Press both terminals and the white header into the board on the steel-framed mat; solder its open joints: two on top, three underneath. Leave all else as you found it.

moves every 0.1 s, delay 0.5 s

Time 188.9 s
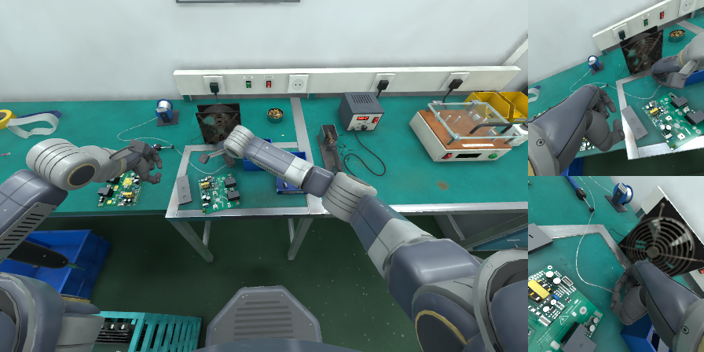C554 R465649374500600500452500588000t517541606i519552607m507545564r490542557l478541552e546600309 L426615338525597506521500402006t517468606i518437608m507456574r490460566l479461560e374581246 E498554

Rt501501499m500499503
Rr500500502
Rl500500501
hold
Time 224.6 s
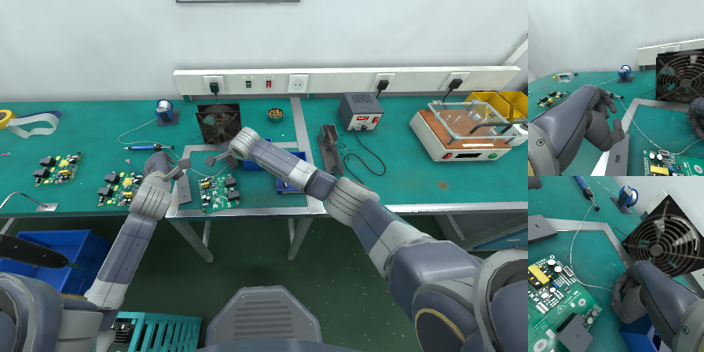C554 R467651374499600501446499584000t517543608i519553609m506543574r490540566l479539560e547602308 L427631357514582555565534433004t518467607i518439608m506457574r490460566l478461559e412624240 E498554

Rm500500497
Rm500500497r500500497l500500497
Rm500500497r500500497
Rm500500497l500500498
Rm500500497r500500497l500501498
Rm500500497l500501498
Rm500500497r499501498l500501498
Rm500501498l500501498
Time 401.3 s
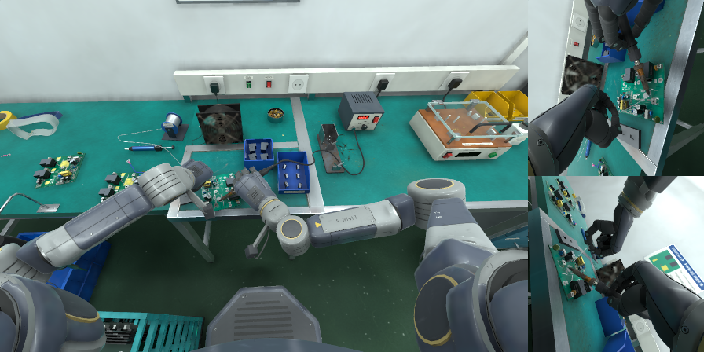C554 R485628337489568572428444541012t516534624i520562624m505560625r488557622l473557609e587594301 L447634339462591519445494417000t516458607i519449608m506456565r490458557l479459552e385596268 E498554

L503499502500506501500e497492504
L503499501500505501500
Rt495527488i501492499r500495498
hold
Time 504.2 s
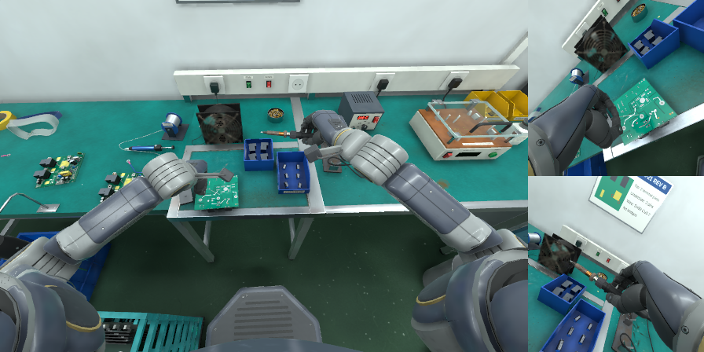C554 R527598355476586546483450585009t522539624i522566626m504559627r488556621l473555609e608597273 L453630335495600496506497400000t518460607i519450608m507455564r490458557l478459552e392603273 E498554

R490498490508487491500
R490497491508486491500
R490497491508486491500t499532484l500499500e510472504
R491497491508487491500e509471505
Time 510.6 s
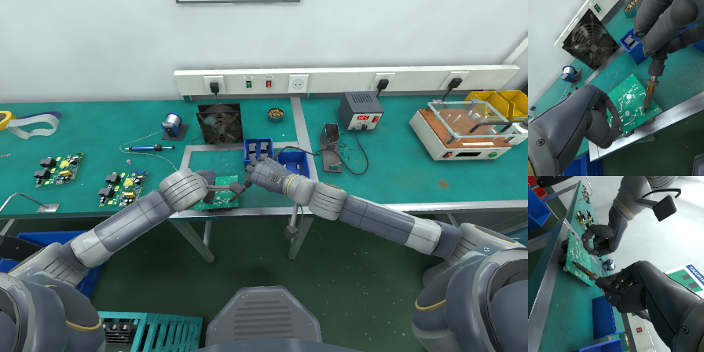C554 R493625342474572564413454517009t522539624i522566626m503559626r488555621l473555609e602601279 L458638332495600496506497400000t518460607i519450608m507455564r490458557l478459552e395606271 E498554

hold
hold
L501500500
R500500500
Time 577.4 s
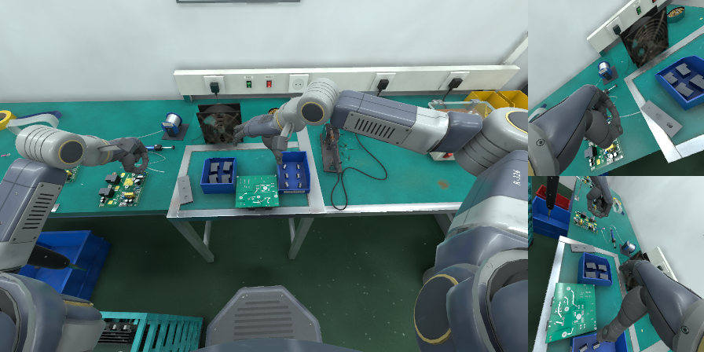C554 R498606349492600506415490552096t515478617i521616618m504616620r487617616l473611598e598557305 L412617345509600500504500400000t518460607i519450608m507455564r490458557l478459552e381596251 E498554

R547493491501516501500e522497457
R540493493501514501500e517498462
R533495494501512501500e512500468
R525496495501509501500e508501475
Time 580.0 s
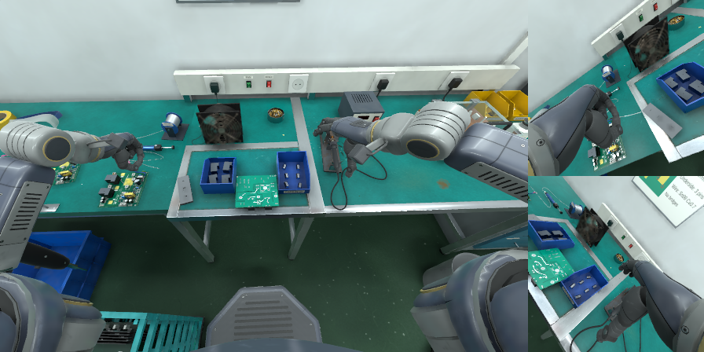C554 R542599342492599515455483588096t515478617i521616618m504616620r487617616l473611598e622553265 L411609344511599504504504400000t518460607i519450608m507455564r490458557l478459552e379594250 E498554

L495472495504499497500
L495473495503500497500
L495474495503500498500e494488498
L496479495503499498500
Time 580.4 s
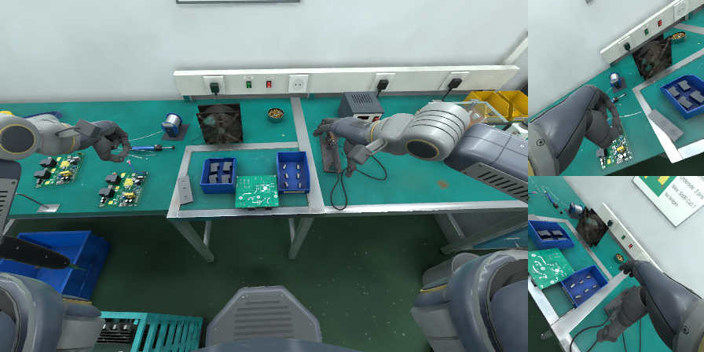C554 R542600342492599515455483588096t515478617i521616618m504616620r487617616l473611598e623554265 L408597342515598510505510401000t518460607i519450608m507455564r490458557l478459552e377590248 E498554

L497484496
L498492498501500499500
L500497499
hold
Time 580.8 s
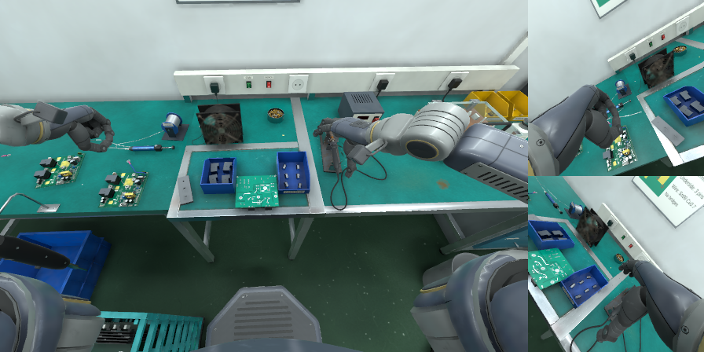C554 R542600342492599515455483588096t515478617i521616618m504616620r487617616l473611598e622554265 L406587340518597515506514401000t518460607i519450608m507455564r490458557l478459552e376588248 E498554

hold
hold
L491499498
L481498497500499500500
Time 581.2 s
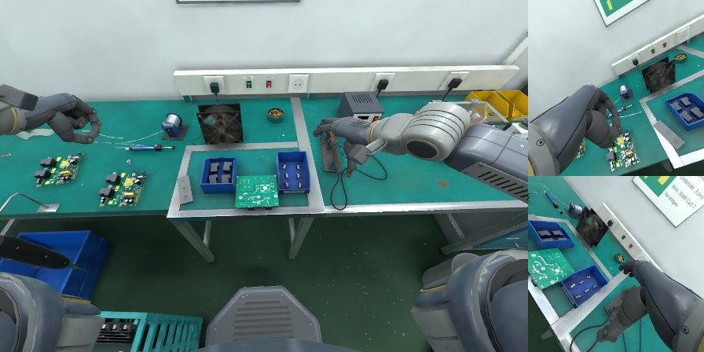C554 R542599342492599515455483588096t515478617i521616618m504616620r487617616l473611598e622553265 L405579339520596518507517402000t518460607i519450608m507455564r490458557l478459552e375585248 E498554

L472498495
L466497494500499499500
L464496494501498499500e499497491
L463496495e498495492
L464496495500499500500e498495495
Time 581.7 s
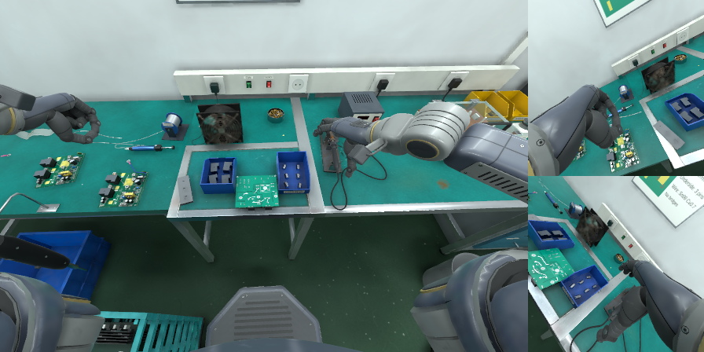C554 R542600342492599515455483588096t515478617i521616618m504616620r487617616l473611598e622553265 L402579339520596518507517402000t518460607i519450608m507455564r490458557l478459552e375585247 E498554

L464497494500498499500e499495497
L464497494e499496498
L464496494500498499500e497492499
R500500499 L464496495
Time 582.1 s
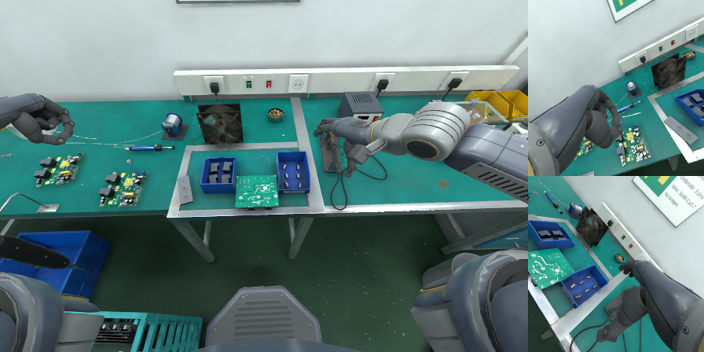C554 R542599342492599515455483588096t515478617i521616618m504616620r487617616l473611598e623553265 L388578337521596519510517402000t518460607i519450608m507455564r490458557l478459552e375584243 E498554

L464496495500498500500
L465497495
L465496494500498500500
L467497494
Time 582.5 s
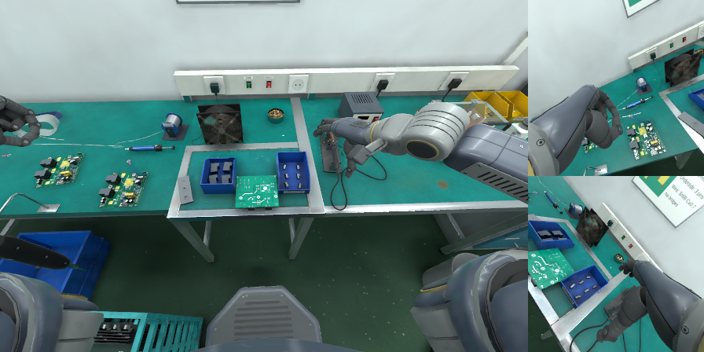C554 R542600342492599515455483588096t515478617i521616618m504616620r487617616l473611598e623554265 L371577336522596520512517402000t518460607i519450608m507455564r490458557l478459552e374582242 E498554

L471497495501499500500e497488502
L478497496501499500500
L485497497500499500500
L494499498
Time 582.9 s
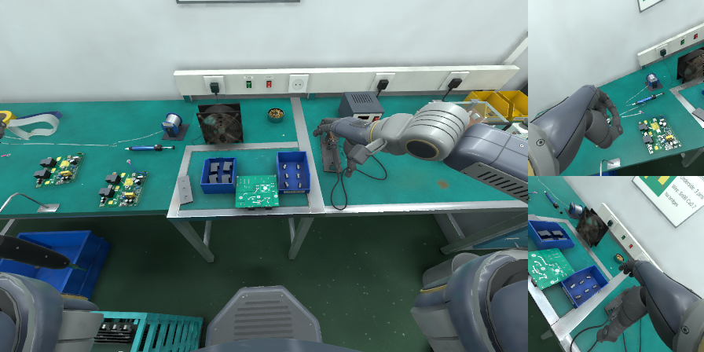C554 R542600342492599515455483588096t515478617i521616618m504616620r487617616l473611598e623553265 L355576334522595520515517403000t518460607i519450608m507455564r490458557l478459552e372578243 E498554

L499499499
hold
hold
hold
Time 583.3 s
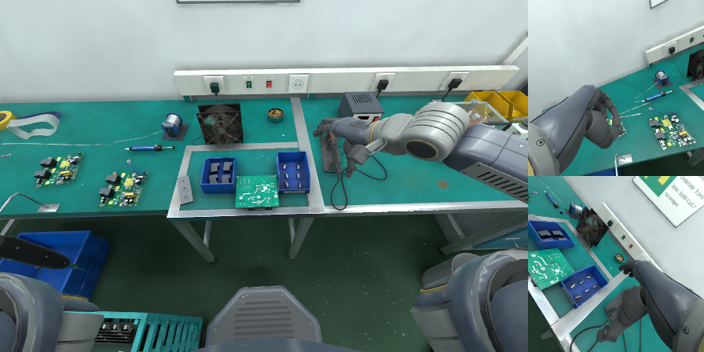C554 R542600342492599515455483588096t515478617i521616618m504616620r487617616l473611598e623554265 L344575332523595521516517403000t518460607i519450608m507455564r490458557l478459552e371573245 E498554

B504501500
B513502500
B525503500
B536505500
B546506501
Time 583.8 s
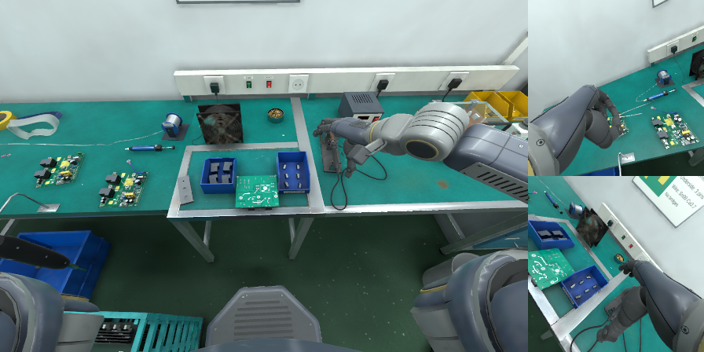C554 R542600342492599515455483588096t515478617i521616618m504616620r487617616l473611598e623554265 L342575332523595521517517403000t518460607i519450608m507455564r490458557l478459552e371573245 E498554

B552507501
B555507501
B555508500
B553507500
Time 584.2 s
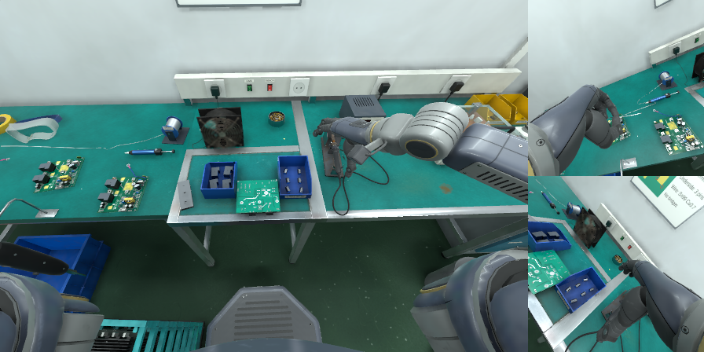C554 R542599343492598516455482588096t515478617i521616618m504616620r487617616l473611598e622554267 L342574333522595521517518403000t518460607i519450608m507455564r490458557l478459552e371573246 E498554

B549506500
B542505501
B532505500
B521503500
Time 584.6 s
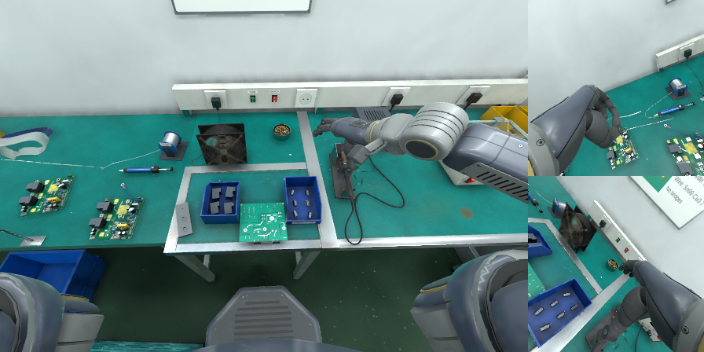C554 R542600342492599515455483588096t515478617i521616618m504616620r487617616l473611598e623554265 L342575332523595520517517403000t518460607i519450608m507455564r490458557l478459552e371573245 E498554

B510501500
hold
hold
hold
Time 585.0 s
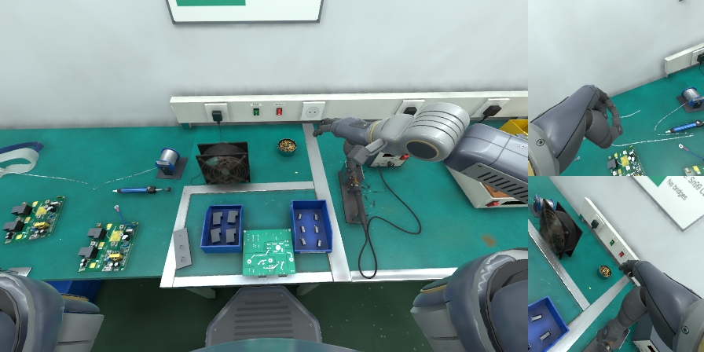C554 R542600342492599515455483588096t515478617i521616618m504616620r487617616l473611598e623553264 L342575332523595520517517403000t518460607i519450608m507455564r490458557l478459552e371573243 E498554

hold
hold
hold
hold
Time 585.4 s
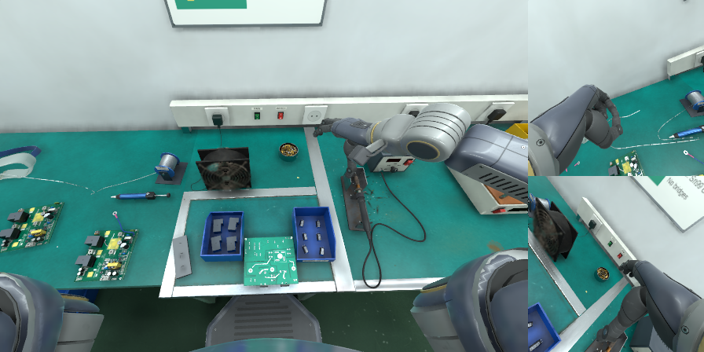C554 R542599342492599515455483588096t515478617i521616618m504616620r487617616l473611598e623553265 L342575332523595521517517403000t518460607i519450608m507455564r490458557l478459552e371573244 E498554

hold
hold
E501500
E513498
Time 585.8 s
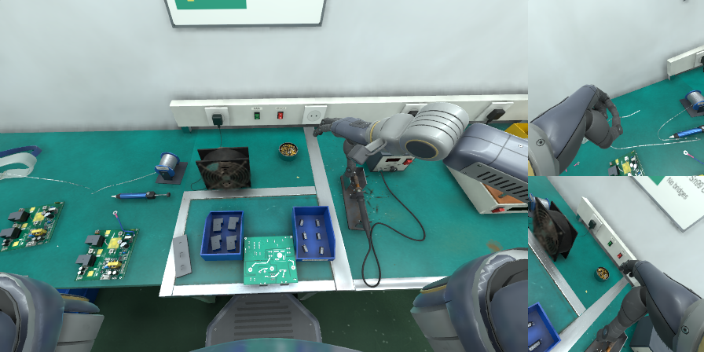C554 R542600342492599515455483588096t515478617i521616618m504616620r487617616l473611598e623554265 L342575332523595520517517403000t518460607i519450608m507455564r490458557l478459552e371573245 E498554

E540496
E574492
E604489
E623488
E626487
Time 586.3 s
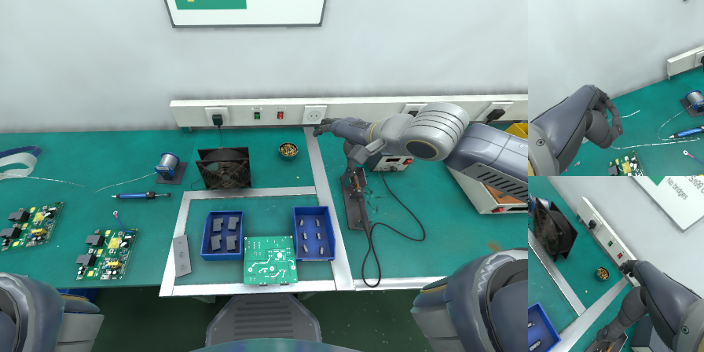C554 R543600342492599515455483588096t515478617i521616618m504616620r487617616l473611598e623554265 L343575333523595520516517403000t518460607i519450608m507455564r490458557l478459552e371573245 E498554

E613489
E585491
hold
hold
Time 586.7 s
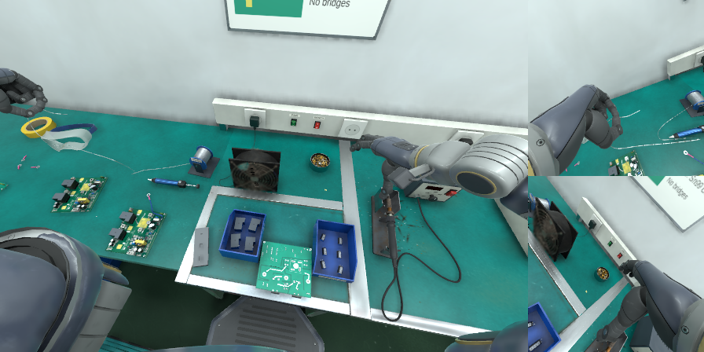C552 R575600322497599517485483597096t515478617i521616618m504616620r487617616l473611598e626554223 L382575376528595512485517403000t518460607i519450608m507455564r490458557l478459552e381574284 E516552

hold
hold
hold
hold
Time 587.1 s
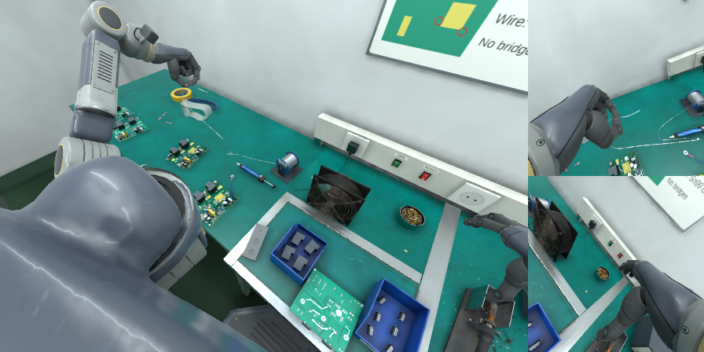C549 R606601277505599516531483594096t515478617i521616618m504616620r487617616l473611598e608555166 L458576412531595498443517420000t518460607i519450608m507455564r490458557l478459552e416575330 E543550

hold
L506503505501499500500
L513508511502497500500
L519513517503495499500
L522516521504494499500
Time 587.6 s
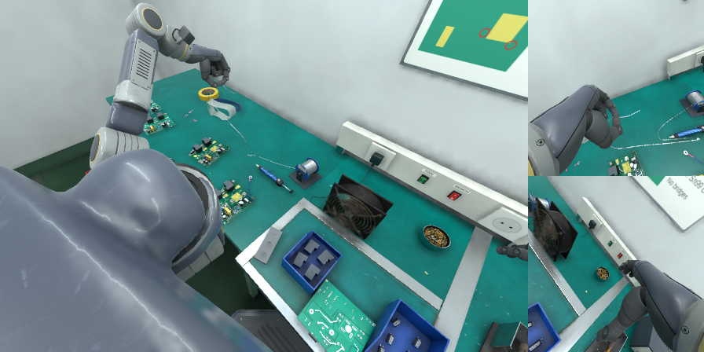C549 R608601272506599516535483592096t515478617i521616618m504616620r487617616l473611598e604555161 L466576414530595497439517423000t518460607i519450608m507455564r490458557l478459552e421575333 E546549

L524517522505494500500
L524517522505494500500e513508507
L524516522505494499500e513507507
L524516523505494499500e515506508
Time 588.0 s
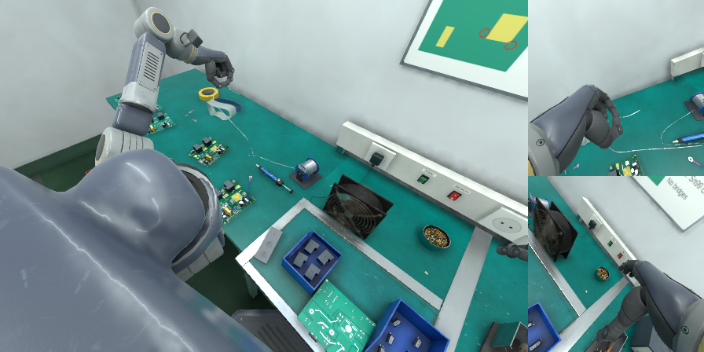C549 R608601272506599516535483592096t515478617i521616618m504616620r487617616l473611598e604555161 L471580419531595501442519421000t518460607i519450608m507455564r490458557l478459552e424577335 E546549

L524517523505494499500
L524517522505494499500
L522520520504494500500
L520522519504495500500
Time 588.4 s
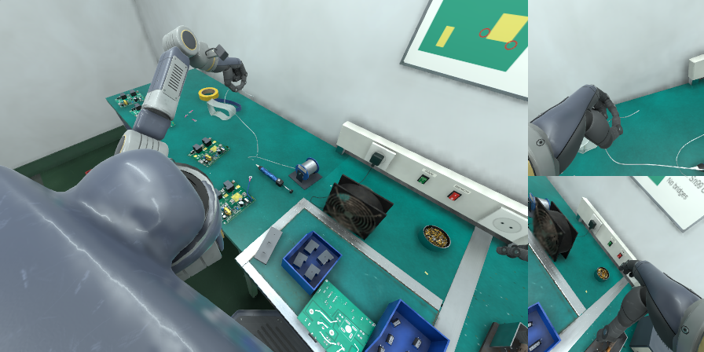C549 R608601272506599516535483592096t515478617i521616618m504616620r487617616l473611598e604555161 L482587429531595509450525417000t518460607i519450608m507455564r490458557l478459552e429581338 E546549

L516524515503496499500
L512526511503497500500
L508527507
L505528504e507509499
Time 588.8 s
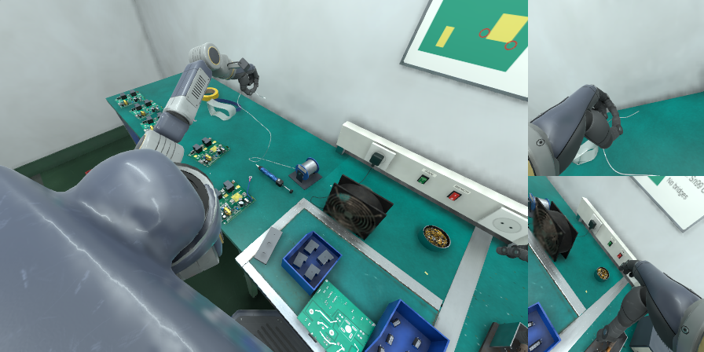C549 R608601272506599516535483592096t515478617i521616618m504616620r487617616l473611598e604555161 L492596440531593518457530415000t518460607i519450608m507455564r490458557l478459552e437584342 E546549

L503528502e506509498
L502529501e507511497
L502529501e508511498
L502529501e509510498
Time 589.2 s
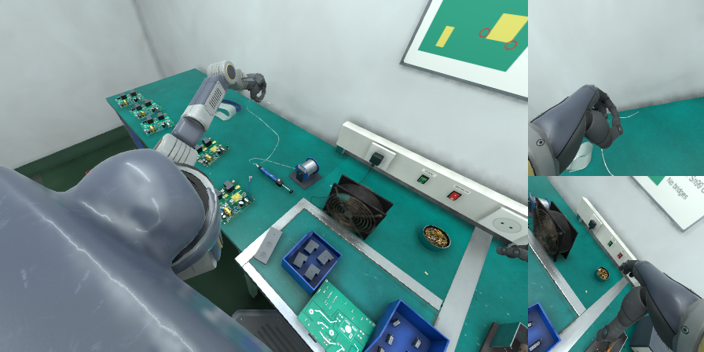C549 R608601272506599516535483592096t515478617i521616618m504616620r487617616l473611598e604555161 L498606445530593522461533414000t518460607i519450608m507455564r490458557l478459552e442587342 E546549

L502528502e510508499
L502528502e511507499
L502529501
L502529501
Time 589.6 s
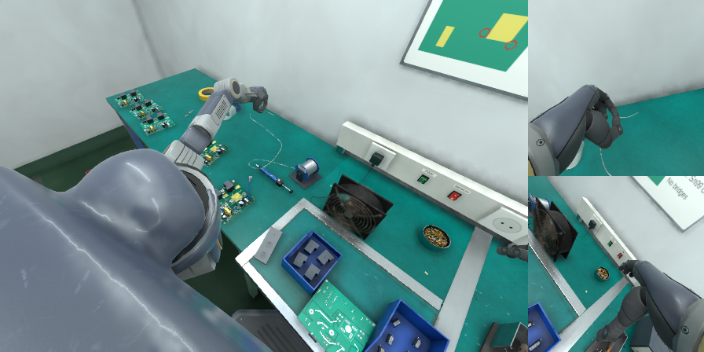C549 R608601272506599516535483592096t515478617i521616618m504616620r487617616l473611598e604555161 L499621447530593522461533414000t518460607i519450608m507455564r490458557l478459552e446593341 E546549

L502526501
L502522500
L501518500
L500514500
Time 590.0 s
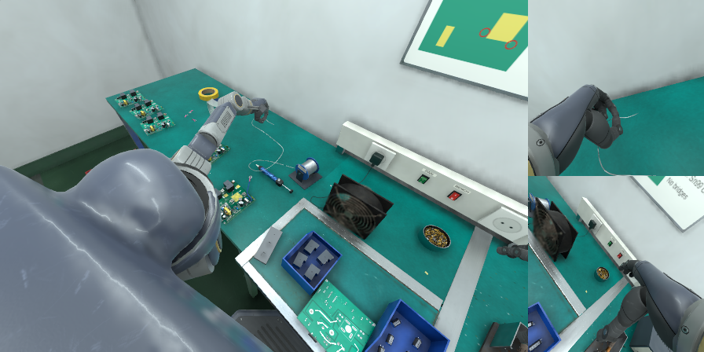C549 R608601272506599516535483592096t515478617i521616618m504616620r487617616l473611598e604555161 L500634448530593522461533414000t518460607i519450608m507455564r490458557l478459552e450596341 E546549

L500511499
L499509499t500496497
L500506499t500501499i500498498m500500502r500500502l500500501
Lt499510501i498487500m500503504r500500504l500500503
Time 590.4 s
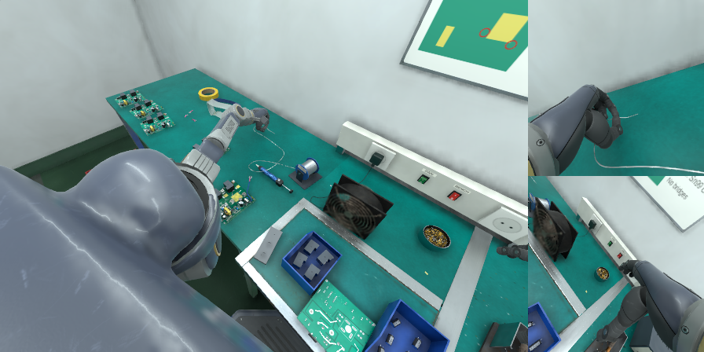C549 R608601272506599516535483592096t515478617i521616618m504616620r487617616l473611598e604555161 L501644448530593522461533414000t518460607i519450608m507455564r490458557l478459552e455598341 E546549

Lt499515500i497479501m499501505r500502508l501503504
Lt500515501i498482501m499500504l501502506
Lt500510501m500499506
Lt500505500r500500502
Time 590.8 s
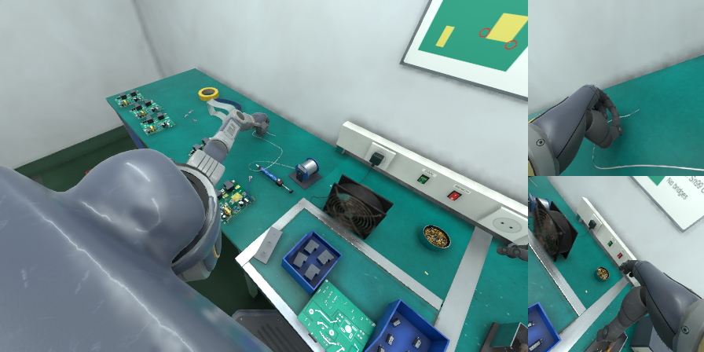C549 R608601272506599516535483592096t515478617i521616618m504616620r487617616l473611598e604555161 L501649449530593523461534414000t518460607i519450608m507455564r490458557l478459552e457599341 E546549

Lt500502499
hold
hold
hold
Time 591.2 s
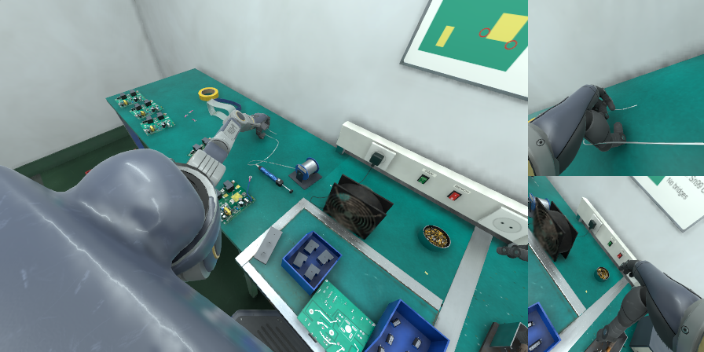C549 R608601272506599516535483592096t515478617i521616618m504616620r487617616l473611598e604555161 L501649449530593523461534414018t517476607i517429608m506457571r490460565l479461559e458599341 E546549

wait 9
L500489497
L502479496
L502473495
L502470494e485495499
L503469491e483495498
L502468488e483497496
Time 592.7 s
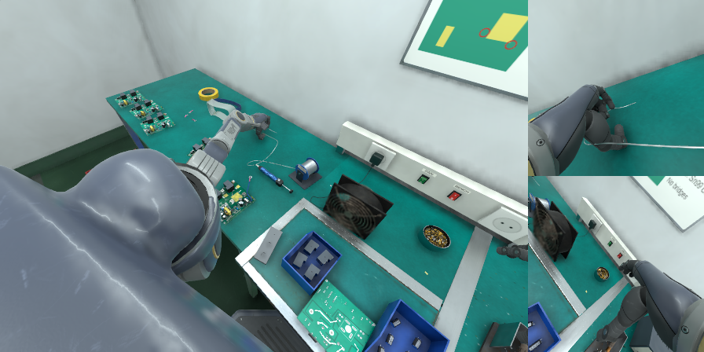C549 R608601272506599516535483592096t515478617i521616618m504616620r487617616l473611598e604555161 L501649449530593523461533414020t517478606i517428608m507457574r490460566l479461560e457599341 E546549

L501466481e480500493
L500463476e478500491
L499466475
L499471479
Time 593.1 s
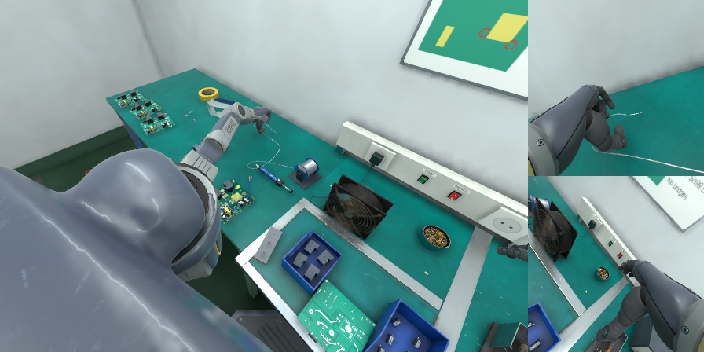C549 R608601272506599516535483592096t515478617i521616618m504616620r487617616l473611598e604555161 L502637447530593523461534414020t517478606i517428608m507457574r490460566l479461560e450598340 E546549

L500479484
L500485489
L500492494
hold
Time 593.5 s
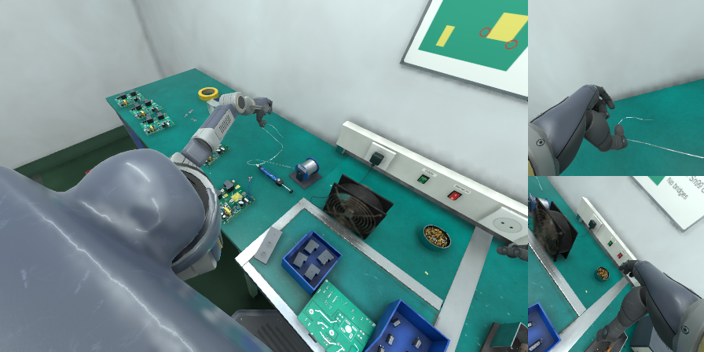C549 R608601272506599516535483592096t515478617i521616618m504616620r487617616l473611598e604555161 L503622438530593523461534414020t517478606i517428608m507457574r490460566l479461560e441598336 E546549

hold
hold
hold
hold
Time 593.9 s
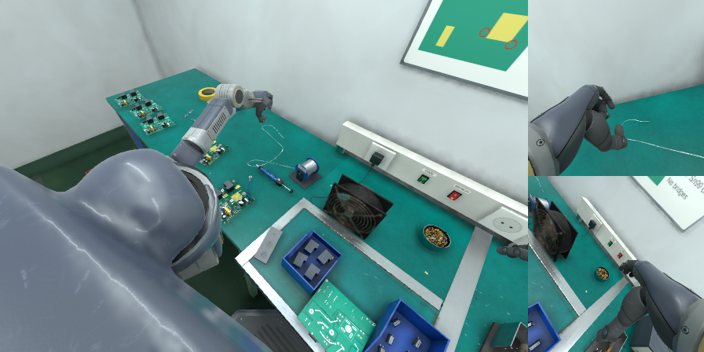C549 R608601272506599516535483592096t515478617i521616618m504616620r487617616l473611598e604555161 L503614433530593523461534414020t517478606i517428608m507457574r490460566l479461560e438598335 E546549

hold
hold
hold
L500498499
R500495499e501495501 L500494499e500494500
